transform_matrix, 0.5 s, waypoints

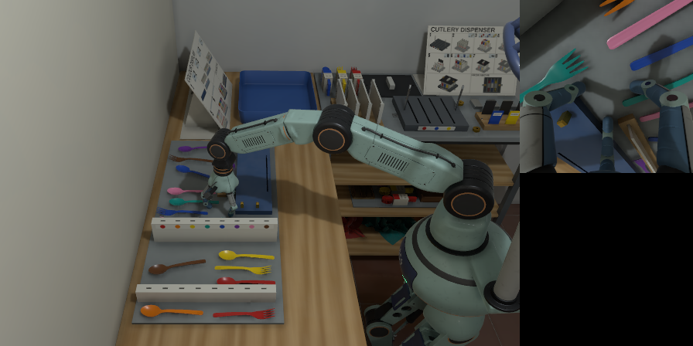R 634 -213 871, 1 -1 -100, 54 -84 1, 72, tips 0 -42 145, 40 23 146, -36 24 145. Base. Camera 535 915 1973, -1 -76 -65, -100 0 2
matrix: 0.844 0.536 0.012 0.634 0.536 -0.844 -0.005 -0.213 0.007 0.011 -1.000 0.871; gripper: 0.072; thumb: 0.000 -0.042 0.145; index: 0.040 0.023 0.146; middle: -0.036 0.024 0.145
base: 0.000 0.000 0.000

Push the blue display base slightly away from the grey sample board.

matrix: 0.843 0.538 0.003 0.623 0.538 -0.843 -0.005 -0.213 0.000 0.006 -1.000 0.857; gripper: 0.070; thumb: 0.000 -0.045 0.146; index: 0.035 0.021 0.146; middle: -0.039 0.021 0.147
